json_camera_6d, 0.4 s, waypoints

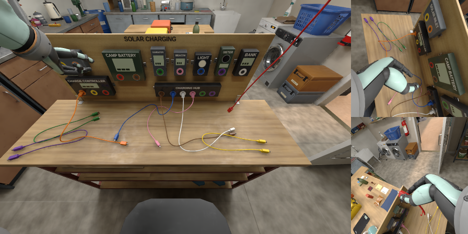R 320 -358 122, -45 -24 86, 86 13 49, 0, tips 20 33 104, 13 50 106, 5 38 53. L -268 -160 362, 54 -25 80, 64 -49 -59, 10, tips 13 -23 104, 13 -56 105, 5 -36 62. Base. Head 0 42. Camera 504, 0 -65 -76
{"right": {"position": [0.320, -0.358, 0.122], "rotation": [0.225, -0.963, -0.149, 0.864, 0.127, 0.487], "gripper": 0.000, "thumb": [0.020, 0.033, 0.104], "index": [0.013, 0.050, 0.106], "middle": [0.005, 0.038, 0.053]}, "left": {"position": [-0.268, -0.160, 0.362], "rotation": [-0.541, -0.834, 0.110, 0.642, -0.494, -0.587], "gripper": 0.010, "thumb": [0.013, -0.023, 0.104], "index": [0.013, -0.056, 0.105], "middle": [0.005, -0.036, 0.062]}, "base": [0.000, 0.000, 0.000], "head": [0.001, 0.741]}

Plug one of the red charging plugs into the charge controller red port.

{"right": {"position": [0.320, -0.358, 0.124], "rotation": [0.225, -0.963, -0.148, 0.865, 0.128, 0.485], "gripper": 0.001, "thumb": [0.016, 0.058, 0.092], "index": [0.018, 0.023, 0.092], "middle": [0.005, 0.038, 0.052]}, "left": {"position": [-0.268, -0.160, 0.362], "rotation": [-0.540, -0.834, 0.110, 0.642, -0.494, -0.587], "gripper": 0.011, "thumb": [0.013, -0.023, 0.104], "index": [0.013, -0.056, 0.106], "middle": [0.005, -0.036, 0.062]}, "base": [0.000, 0.000, 0.000], "head": [0.000, 0.741]}
